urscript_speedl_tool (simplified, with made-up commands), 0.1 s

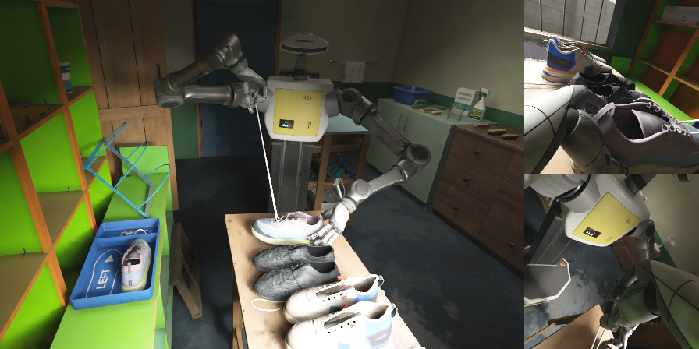R -17 258 1111, 10 96 -24, 80 6 60, 0, tips 16 36 137, 22 44 120, 7 47 80, -11 43 72. L 201 626 861, -77 64 4, 5 0 100, 65, tips 11 -5 134, 28 -86 136, 7 -88 136, -11 -91 132. Base. Camera 869, 2 43 90, 100 -5 0

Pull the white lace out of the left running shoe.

right: speedl(in_tool([-0.020, 0.009, -0.107, 0.03, -0.02, -0.07]), a=5)
right: rq_move(255)
right: set_thumb([0.000, 0.000, 0.000])
right: set_index([0.000, 0.000, 0.000])
right: set_middle([0.000, 0.000, 0.000])
right: set_ring([0.000, 0.000, 0.000])
left: speedl(in_tool([0.000, 0.000, 0.000, 0.00, 0.00, 0.00]), a=5)
left: rq_move(130)
left: set_thumb([0.000, 0.000, 0.000])
left: set_index([0.000, 0.000, 0.000])
left: set_middle([0.000, 0.000, 0.000])
left: set_ring([0.000, 0.000, 0.000])
set_base([0.000, 0.000, 0.00])
